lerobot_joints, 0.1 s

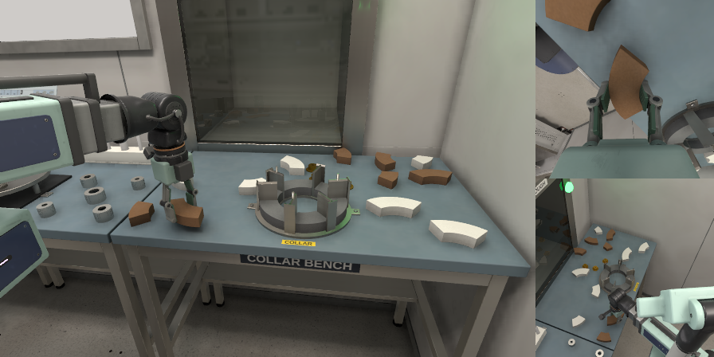R joints -65 85 21 21 0 -85 -84, 264 453 801, 0 0 -100, 52 86 0, 45. Torso joints 585. Base. Camera 563 -109 1174, -15 88 -45, 99 15 -4
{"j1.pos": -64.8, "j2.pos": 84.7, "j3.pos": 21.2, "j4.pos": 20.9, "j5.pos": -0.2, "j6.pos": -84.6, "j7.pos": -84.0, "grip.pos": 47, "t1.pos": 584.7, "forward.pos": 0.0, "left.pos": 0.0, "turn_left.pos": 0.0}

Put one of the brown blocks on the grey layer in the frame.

{"j1.pos": -63.2, "j2.pos": 92.1, "j3.pos": 33.7, "j4.pos": 33.3, "j5.pos": -0.2, "j6.pos": -92.1, "j7.pos": -71.6, "grip.pos": 34, "t1.pos": 584.8, "forward.pos": 0.0, "left.pos": 0.0, "turn_left.pos": 0.0}
